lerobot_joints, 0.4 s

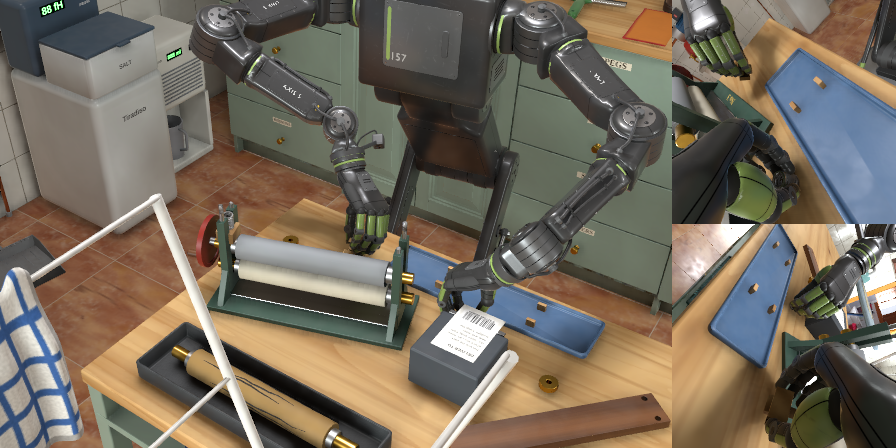R joints 94 22 -118 114 36 -43 44, 437 26 54, 33 -10 -94, 33 94 2, 29, tips 14 25 124, 21 70 126, 4 68 125, -12 63 122, -28 64 109. L joints 75 50 -92 71 123 -68 -96, 504 263 21, 10 -1 -99, 23 97 1, 11, tips 16 -35 123, 21 -59 125, 4 -63 125, -13 -57 122, -28 -58 109. Torso joints 400. Base. Camera 1578 539 1011, -72 -36 -59, -44 90 0
{"right_j1.pos": 94.0, "right_j2.pos": 22.1, "right_j3.pos": -117.7, "right_j4.pos": 114.0, "right_j5.pos": 35.9, "right_j6.pos": -42.7, "right_j7.pos": 44.4, "right_grip.pos": 31, "right_thumb_x.pos": 14.0, "right_thumb_y.pos": 24.7, "right_thumb_z.pos": 123.8, "right_index_x.pos": 20.8, "right_index_y.pos": 69.8, "right_index_z.pos": 125.7, "right_middle_x.pos": 3.7, "right_middle_y.pos": 68.2, "right_middle_z.pos": 125.3, "right_ring_x.pos": -12.2, "right_ring_y.pos": 62.5, "right_ring_z.pos": 121.8, "right_little_x.pos": -27.5, "right_little_y.pos": 63.9, "right_little_z.pos": 109.4, "left_j1.pos": 75.0, "left_j2.pos": 49.9, "left_j3.pos": -91.8, "left_j4.pos": 71.0, "left_j5.pos": 123.3, "left_j6.pos": -67.5, "left_j7.pos": -96.3, "left_grip.pos": 11, "left_thumb_x.pos": 15.7, "left_thumb_y.pos": -35.3, "left_thumb_z.pos": 123.5, "left_index_x.pos": 20.6, "left_index_y.pos": -59.4, "left_index_z.pos": 124.7, "left_middle_x.pos": 4.3, "left_middle_y.pos": -62.6, "left_middle_z.pos": 125.3, "left_ring_x.pos": -12.8, "left_ring_y.pos": -56.7, "left_ring_z.pos": 121.6, "left_little_x.pos": -27.9, "left_little_y.pos": -58.2, "left_little_z.pos": 109.2, "t1.pos": 399.6, "forward.pos": 0.0, "left.pos": 0.0, "turn_left.pos": 0.0}

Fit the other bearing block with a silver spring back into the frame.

{"right_j1.pos": 89.1, "right_j2.pos": 20.4, "right_j3.pos": -120.4, "right_j4.pos": 122.8, "right_j5.pos": 13.1, "right_j6.pos": -62.0, "right_j7.pos": 49.6, "right_grip.pos": 15, "right_thumb_x.pos": 16.0, "right_thumb_y.pos": 43.6, "right_thumb_z.pos": 118.8, "right_index_x.pos": 20.9, "right_index_y.pos": 55.7, "right_index_z.pos": 121.8, "right_middle_x.pos": 4.2, "right_middle_y.pos": 62.1, "right_middle_z.pos": 123.3, "right_ring_x.pos": -12.3, "right_ring_y.pos": 62.5, "right_ring_z.pos": 121.8, "right_little_x.pos": -27.6, "right_little_y.pos": 63.9, "right_little_z.pos": 109.4, "left_j1.pos": 76.5, "left_j2.pos": 50.0, "left_j3.pos": -94.0, "left_j4.pos": 71.2, "left_j5.pos": 124.6, "left_j6.pos": -67.0, "left_j7.pos": -96.6, "left_grip.pos": 0, "left_thumb_x.pos": 16.2, "left_thumb_y.pos": -45.5, "left_thumb_z.pos": 119.9, "left_index_x.pos": 20.2, "left_index_y.pos": -54.4, "left_index_z.pos": 122.9, "left_middle_x.pos": 4.7, "left_middle_y.pos": -57.1, "left_middle_z.pos": 123.2, "left_ring_x.pos": -12.8, "left_ring_y.pos": -56.6, "left_ring_z.pos": 121.6, "left_little_x.pos": -27.9, "left_little_y.pos": -58.0, "left_little_z.pos": 109.2, "t1.pos": 397.5, "forward.pos": 0.0, "left.pos": 0.0, "turn_left.pos": 0.0}
